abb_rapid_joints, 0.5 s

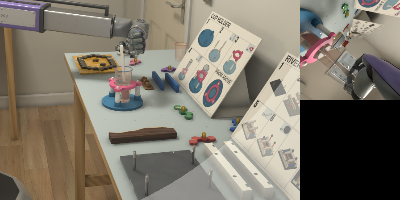R joints 5 86 235 -89 -92 4, 706 -280 186, -69 -73 -2, 73 -69 0, 0, tips 18 37 104, 19 58 104, 7 33 70, -8 29 64, -17 31 56. Torso joints 600. Base. Camera 818 -1889 659, 0 93 -37, 100 2 4
MoveAbsJ [4.7,86.4,235.0,-89.1,-91.6,4.4], vmax, fine, tool0;
g_MoveTo 0.0;
Set_thumb [18.1,36.7,103.9];
Set_index [19.1,57.9,103.8];
Set_middle [6.8,32.8,70.0];
Set_ring [-7.6,29.3,63.5];
Set_little [-17.1,31.3,56.4];
Set_torso [600.2];
Set_base [0.0,0.0,0.0];

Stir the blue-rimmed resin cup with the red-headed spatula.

MoveAbsJ [7.0,86.4,236.5,-89.3,-89.4,4.3], vmax, fine, tool0;
Set_thumb [17.2,39.1,101.5];
Set_index [20.1,52.7,101.0];
Set_middle [6.8,32.9,70.0];
Set_ring [-7.9,29.4,62.5];
Set_little [-16.6,31.0,57.3];
